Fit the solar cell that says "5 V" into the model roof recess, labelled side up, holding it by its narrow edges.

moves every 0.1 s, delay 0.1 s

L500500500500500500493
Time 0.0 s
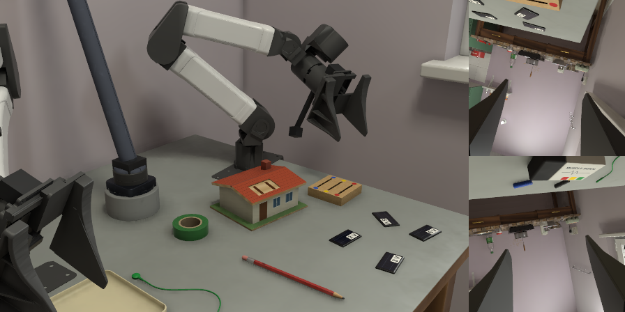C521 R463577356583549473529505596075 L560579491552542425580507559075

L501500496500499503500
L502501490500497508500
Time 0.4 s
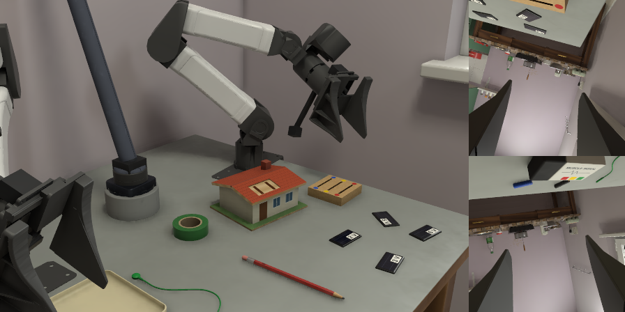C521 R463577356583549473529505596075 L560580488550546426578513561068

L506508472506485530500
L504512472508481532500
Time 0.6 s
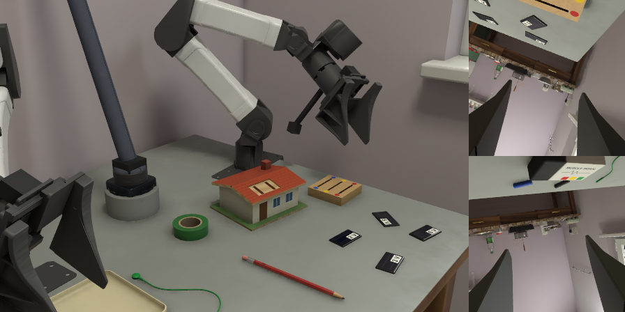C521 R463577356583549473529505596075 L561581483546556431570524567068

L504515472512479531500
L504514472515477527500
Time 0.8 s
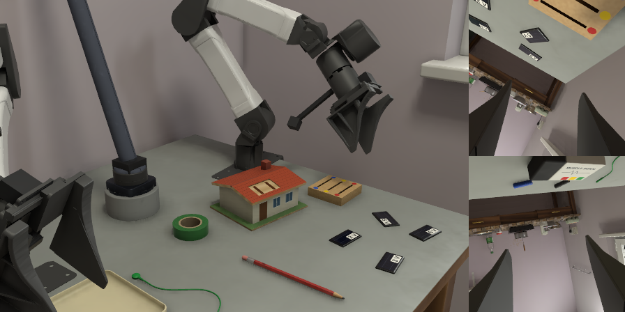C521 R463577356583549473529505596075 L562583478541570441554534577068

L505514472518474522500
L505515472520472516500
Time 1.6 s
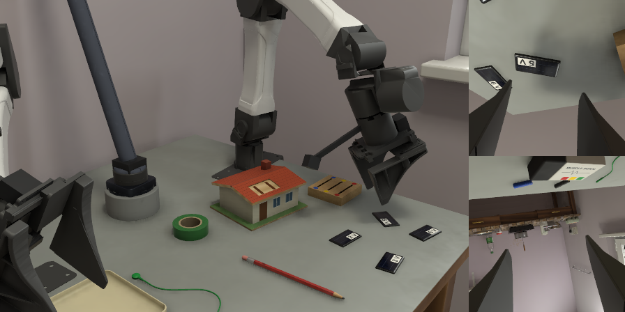C521 R463577356583549473529505596075 L565596456546589505485502599068

L500509495
L500504498501499498500
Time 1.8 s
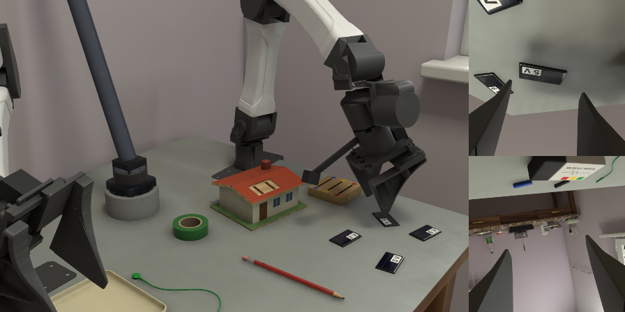C521 R463577356583549473529505596075 L565599455549587509482500598068

hold
hold
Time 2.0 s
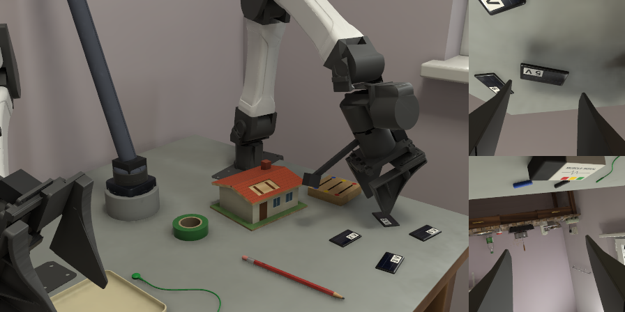C521 R463577356583549473529505596075 L565599454550586509481500598068

L500503501500500500496
L502505501501500500500
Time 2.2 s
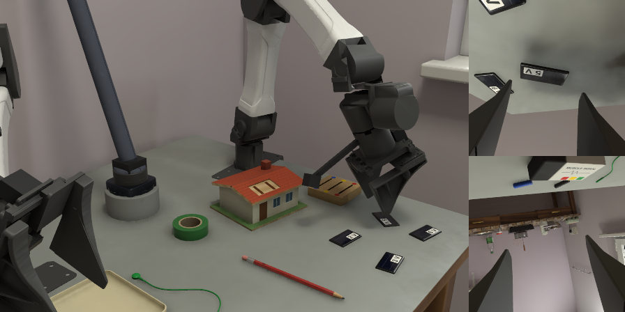C521 R463577356583549473529505596075 L566599454550586509481500598067

L504508501
L505510500501500499500
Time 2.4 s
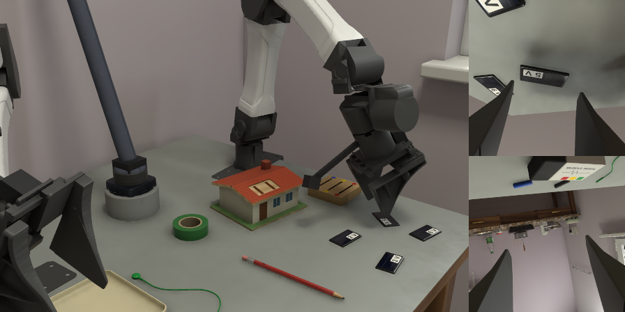C521 R463577356583549473529505596075 L566600455550586510481500598064

L506510499
L505511500501499499500
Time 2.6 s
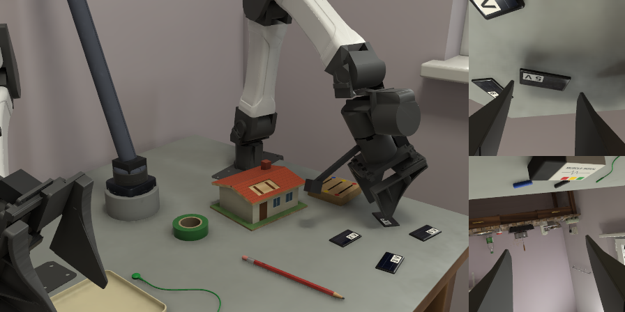C521 R463577356583549473529505596075 L567601454550586510481500598064

L503511501
L501510501
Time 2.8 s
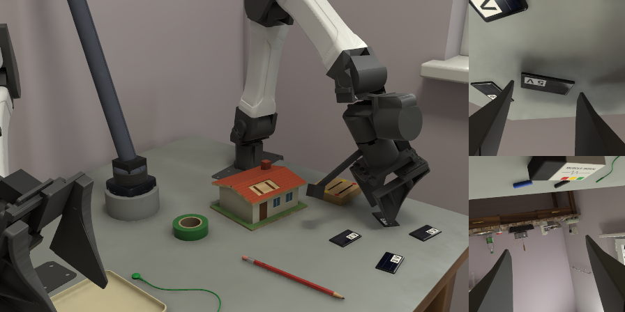C521 R463577356583549473529505596075 L568603454551586510481500598064

L501508501
hold
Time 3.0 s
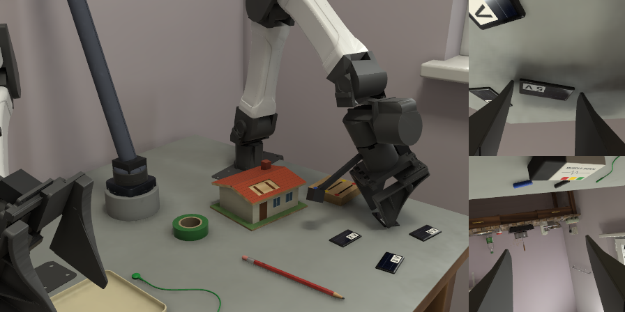C521 R463577356583549473529505596075 L568605454551586511481499598064

L501504501500500500485
hold
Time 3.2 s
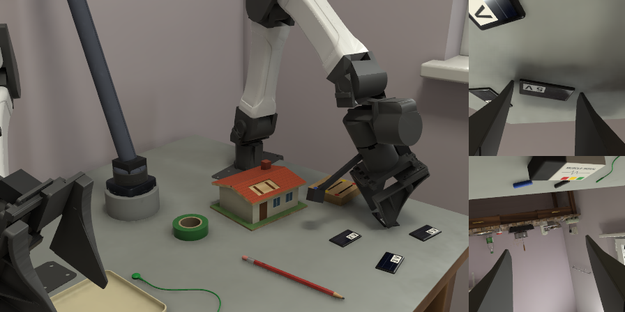C521 R463577356583549473529505596075 L568605454551586510481499598064

hold
hold
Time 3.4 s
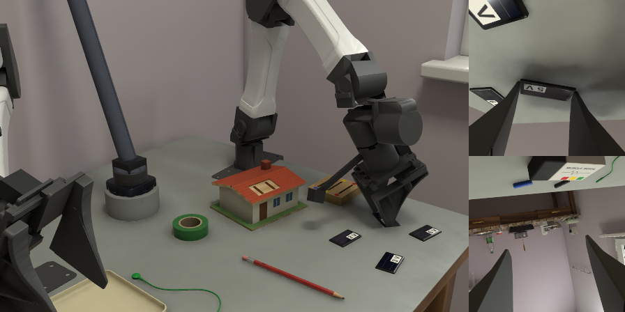C521 R463577356583549473529505596075 L568605454551585510481500598052

hold
L500505503501499500495
hold
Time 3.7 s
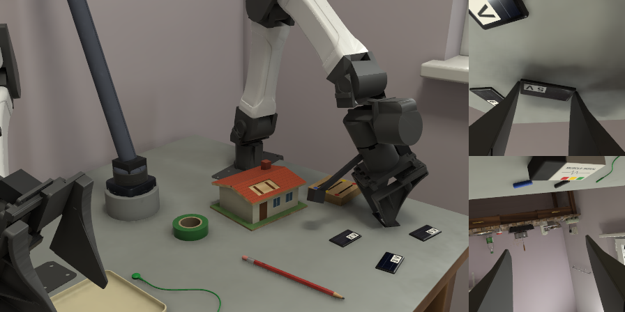C521 R463577356583549473529505596075 L568605454551585510481500598052

hold
hold
L497494500500500500500
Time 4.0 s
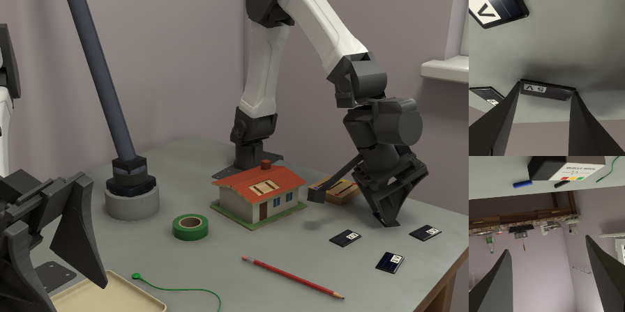C521 R463577356583549473529505596075 L568605454551585510481500598052

L492482498500502500500
L484472499500507502500
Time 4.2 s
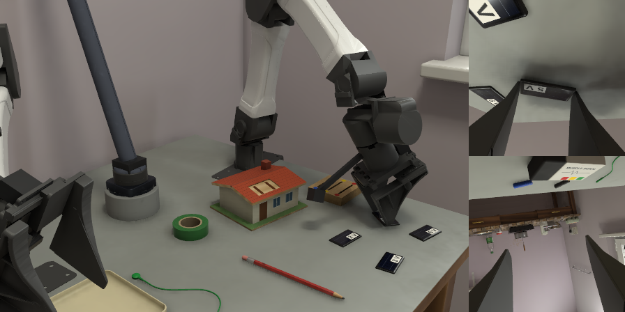C521 R463577356583549473529505596075 L567604454551585510481500598052

L474468500500513505500
L465471502501518508500
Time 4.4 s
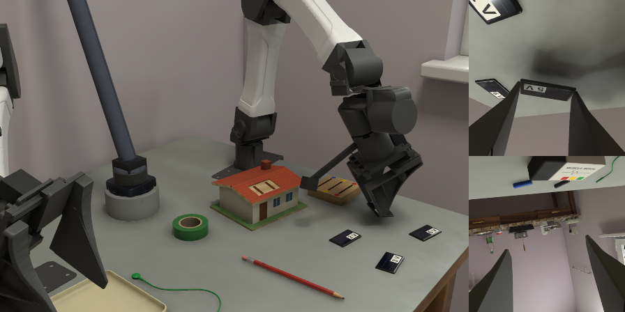C521 R463577356583549473529505596075 L564598454550586508487499599052

L460476504502521509500
L458481504502523510500
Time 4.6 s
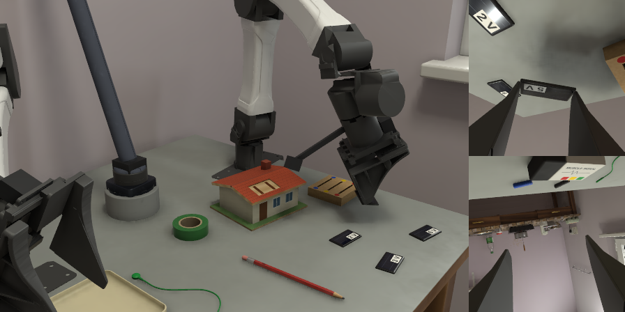C521 R463577356583549473529505596075 L556593454545589502500497600052

L458484504502524510500
L458486503503526510500
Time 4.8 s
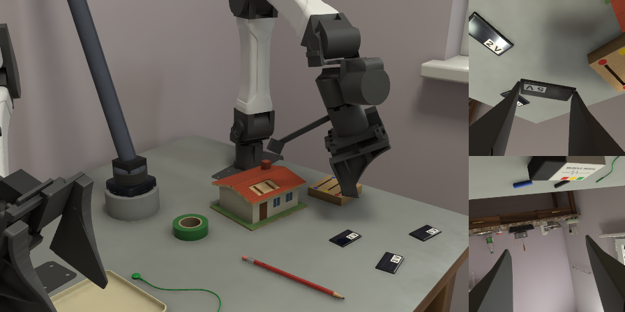C521 R463577356583549473529505596075 L548589455539592497516497599052

L459488503503526509500
L459488503502526509500
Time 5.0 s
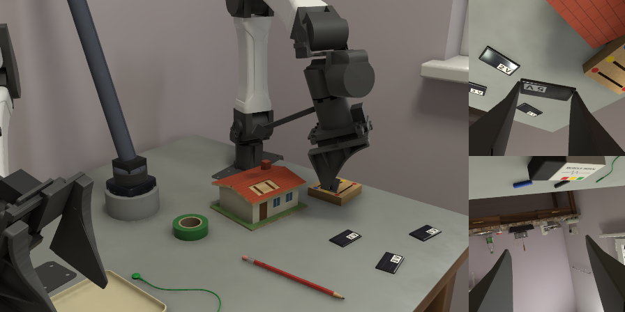C521 R463577356583549473529505596075 L540587456532595493533496594052

L459488503501525509500
L458491504502524509500
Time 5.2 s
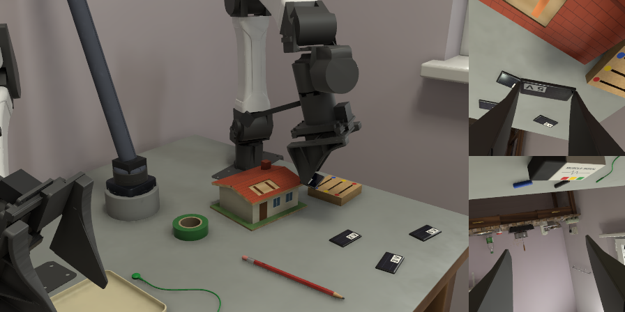C521 R463577356583549473529505596075 L532585456524596489549497587052

L457494505502522508500
L461497505502518507500
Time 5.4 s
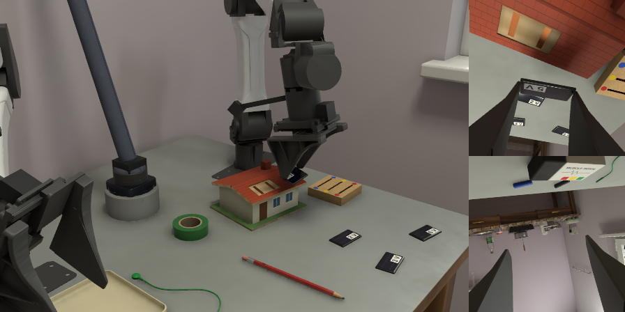C521 R463577356583549473529505596075 L524584457517598488562499578052

L467499504501514505500
L477502502501509503500
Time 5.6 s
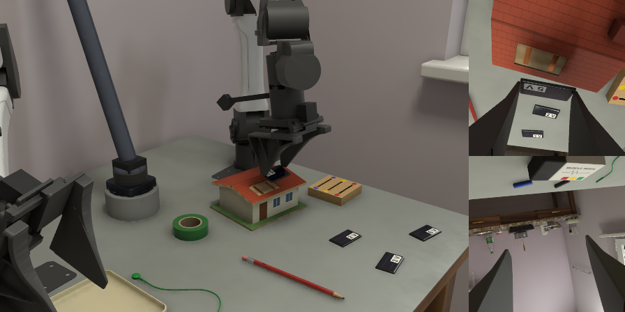C521 R463577356583549473529505596075 L517583458511599487571502571052

L486503501500506502500
L494502500
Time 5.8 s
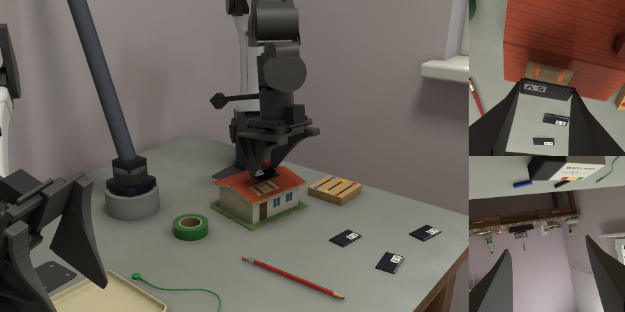C521 R463577356583549473529505596075 L513584458508599487575503567052

hold
hold
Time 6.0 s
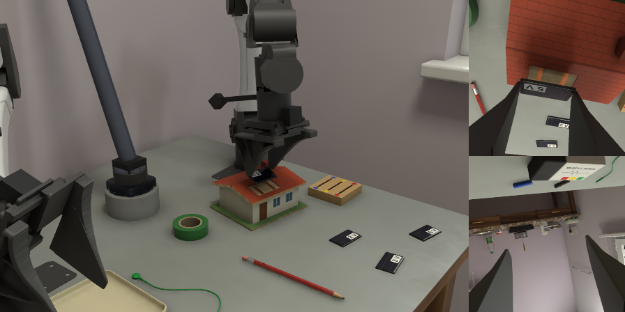C521 R463577356583549473529505596075 L512584458508599487575503566052

L500505500
L501509500500499501500
L501511500
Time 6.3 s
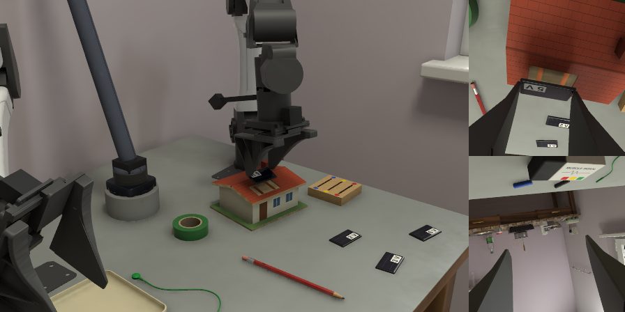C521 R463577356583549473529505596075 L512585458508599486575503566052

L502511500500499501500
L501510500
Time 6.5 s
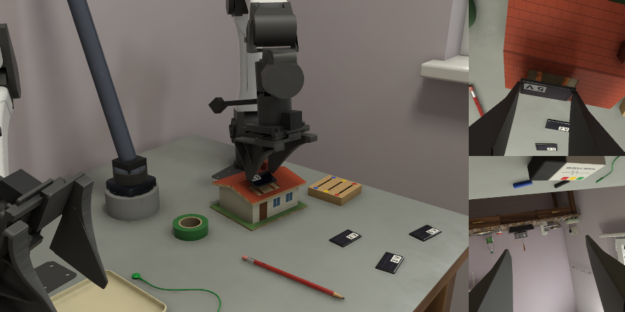C521 R463577356583549473529505596075 L512587458507599487575504566052

L499508501
L500506500
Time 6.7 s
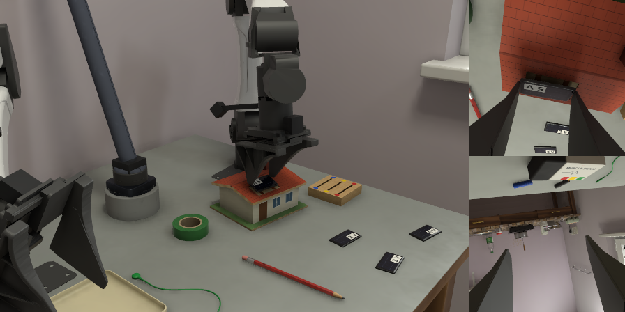C521 R463577356583549473529505596075 L513588458507599486574504567052

L503505501
L505504500500500499500
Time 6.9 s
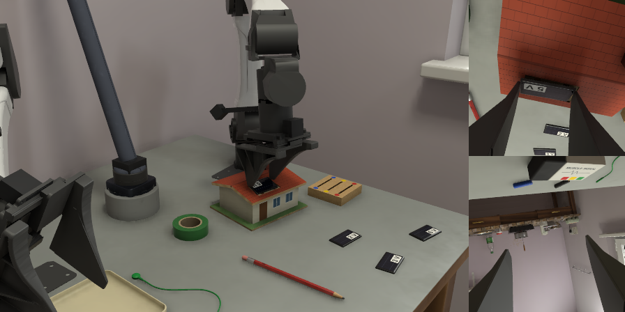C521 R463577356583549473529505596075 L513589458507599486574504567052

L507504500500500497500
L504503500499500495500
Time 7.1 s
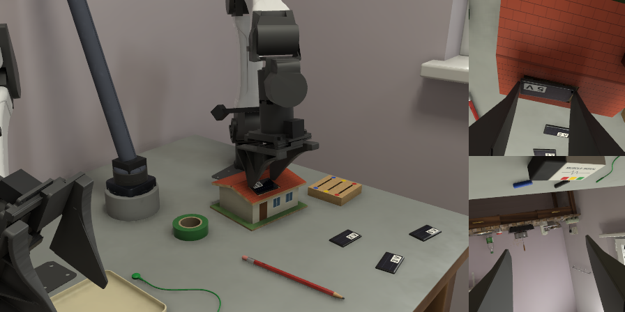C521 R463577356583549473529505596075 L513590458507599486574504567052

L502502499499501493500
L502502499
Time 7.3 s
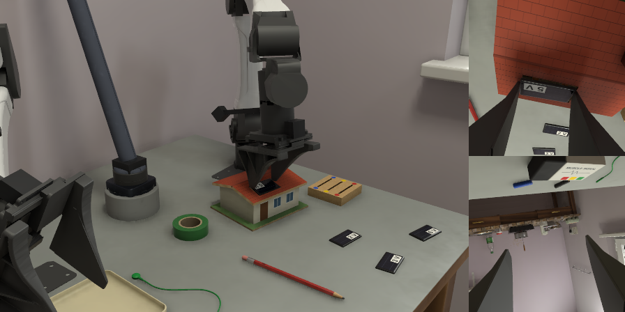C521 R463577356583549473529505596075 L514590458509599486575503566052

L502502499500500496500
hold
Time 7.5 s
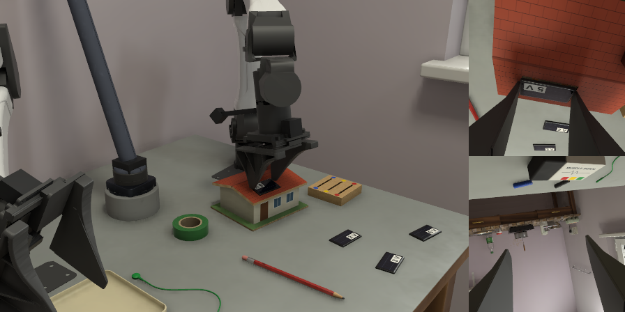C521 R463577356583549473529505596075 L514590458513598485575500566052

hold
L501500500502499503500
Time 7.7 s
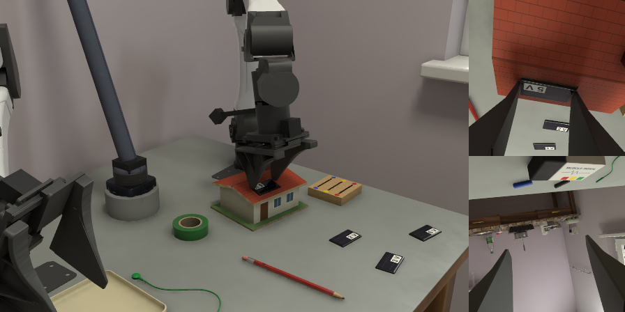C521 R463577356583549473529505596075 L514590458513598485575500566052

L500499500504499507500
L500499499505499508500
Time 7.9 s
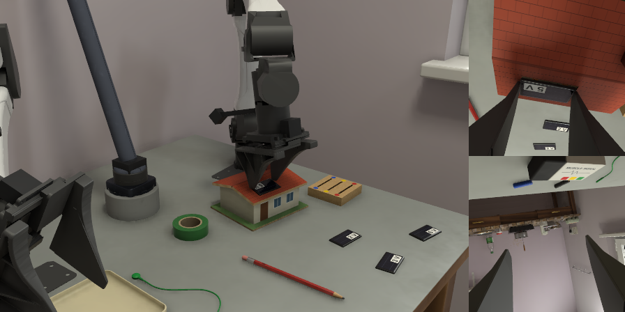C521 R463577356583549473529505596075 L514590458512598486575500566052

L501499499504499506500
L504500498
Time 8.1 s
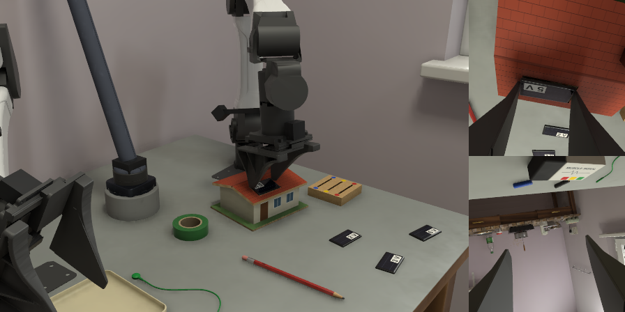C521 R463577356583549473529505596075 L514590458506599490575502567052

L507500498500499500500
L505502499500500498500
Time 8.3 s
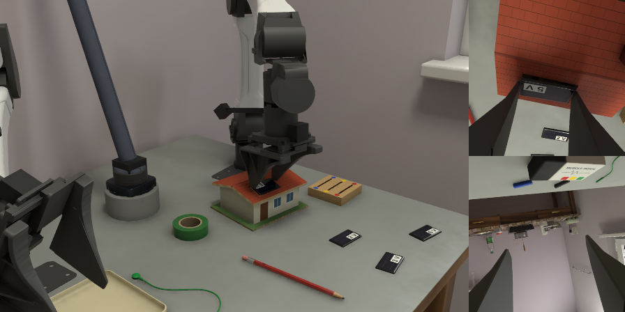C521 R463577356583549473529505596075 L514590458504600491574503567052

L500502499501500498500
L499502500501501496500
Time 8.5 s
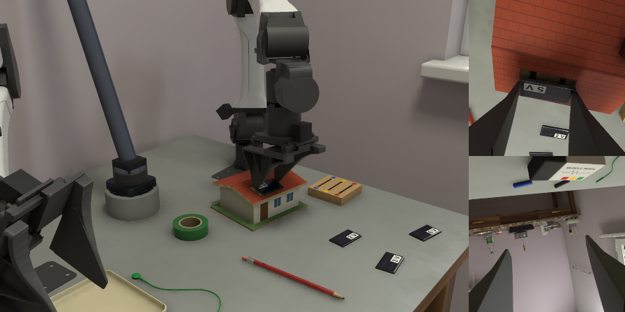C521 R463577356583549473529505596075 L515590457505599491574502567052

L499502500500501495500
hold
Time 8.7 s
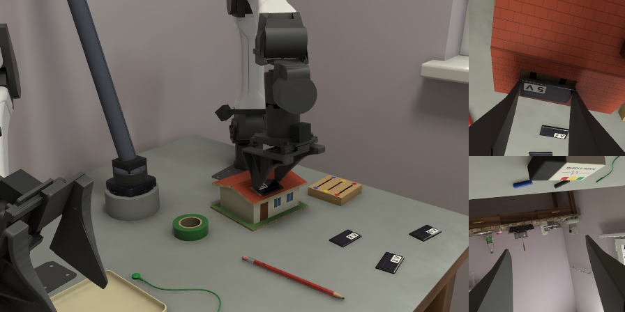C521 R463577356583549473528505596075 L515590457507599491574500567052

hold
L498499501502502501500
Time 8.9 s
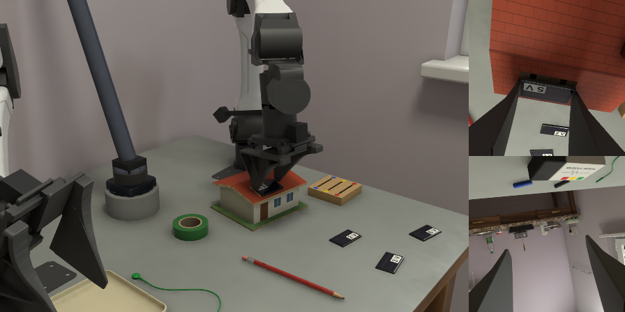C521 R463577356583549473529505596075 L515590457510599491575498566052

L497497502504503502500
L496496502505503502500
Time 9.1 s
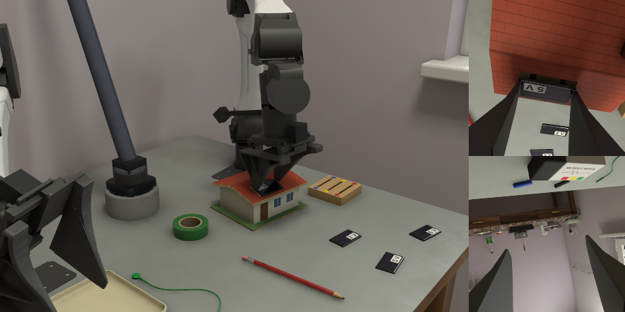C521 R463577356583549473529505596075 L515590457510599492575498566052

L496497502505501502500
L497499502504501501500
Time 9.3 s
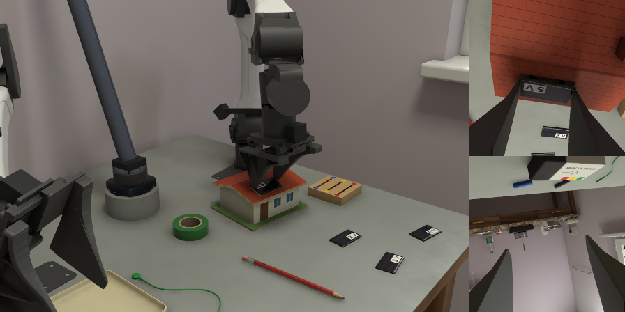C521 R463577356583549473529505596075 L514589458508600495577497564052

L498501502
L498502500501500500500
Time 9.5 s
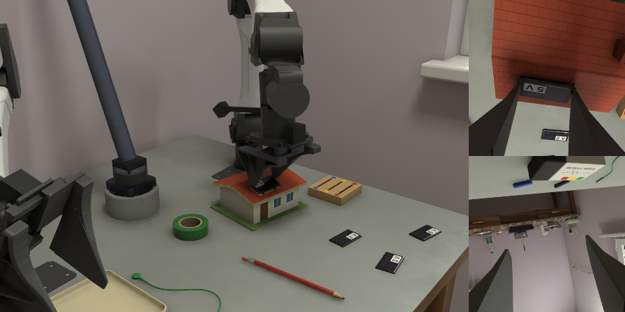C521 R463577356583549473529505596075 L513589459507600498577496564052

L498503500
L499503501
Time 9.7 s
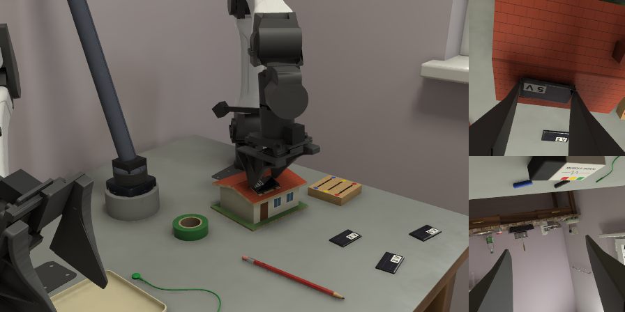C521 R463577356583549473529505596075 L513589459507600499577495564052

hold
hold
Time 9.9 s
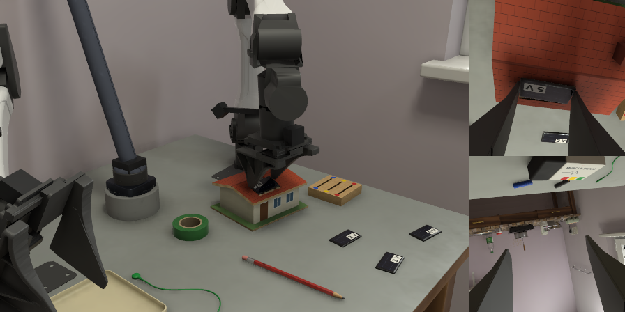C521 R463577356583549473529505596075 L513590459507600499577495564052

L500501500499500502500
L501501499497499503500
L500501498497499503500
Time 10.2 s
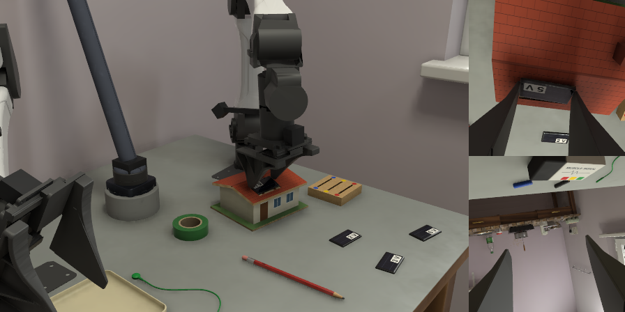C521 R463577356583549473529505596075 L513590459507600499577496564052

L501501498497499502500
L503502497498499500500
